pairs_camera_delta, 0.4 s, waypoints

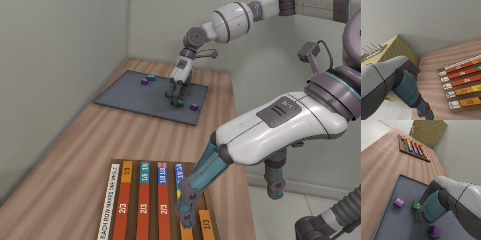R -9 -83 1131, -13 85 51, -48 40 -78, 10, tips 21 37 154, 23 80 155, 9 54 93. L 74 108 387, -13 85 52, 94 -6 33, 119, tips 22 14 152, 30 -130 154, 6 -130 154. Base. Camera 543, 13 -85 -51

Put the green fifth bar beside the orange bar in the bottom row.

R: position x=-12 y=-30 z=-22 rotation rx=-0.1 ry=-0.3 rz=-0.1 grip=-2 thumb thumb_x=+0 thumb_y=+1 thumb_z=-1 index index_x=+0 index_y=-1 index_z=+0 middle middle_x=+0 middle_y=+0 middle_z=+0 | L: position x=+0 y=+0 z=+1 rotation rx=-0.1 ry=+0.4 rz=+0.3 | base forward=+0 left=+0 turn_left=+0.0
